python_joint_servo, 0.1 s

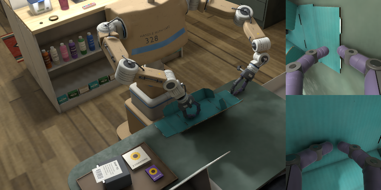R joints 85 18 -109 85 -41 -2 70, 438 -47 17, 12 44 -89, 6 89 45, 6, tips 0 -9 142, 0 14 147. L joints 77 39 -103 59 -47 44 24, 445 230 23, -7 -71 -70, 6 70 -72, 12, tips 0 14 146, 0 -15 147. Torso joints 414. Base. Camera 1370 -875 1196, -67 38 -64, 56 83 -9
right.servo_j([1.476, 0.315, -1.901, 1.488, -0.717, -0.041, 1.229])
right.gripper.move(0.006)
right.move_thumb(0.000, -0.009, 0.142)
right.move_index(0.000, 0.014, 0.147)
left.servo_j([1.342, 0.679, -1.806, 1.036, -0.814, 0.769, 0.424])
left.gripper.move(0.012)
left.move_thumb(0.000, 0.014, 0.146)
left.move_index(0.000, -0.015, 0.147)
torso.move(0.414)
base.move(0.000, 0.000, 0.000)

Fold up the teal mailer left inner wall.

right.servo_j([1.451, 0.309, -1.918, 1.470, -0.709, -0.050, 1.214])
right.gripper.move(0.049)
right.move_thumb(0.000, -0.051, 0.150)
right.move_index(0.000, 0.014, 0.146)
left.servo_j([1.342, 0.684, -1.785, 1.071, -0.817, 0.737, 0.444])
left.gripper.move(0.013)
torso.move(0.413)
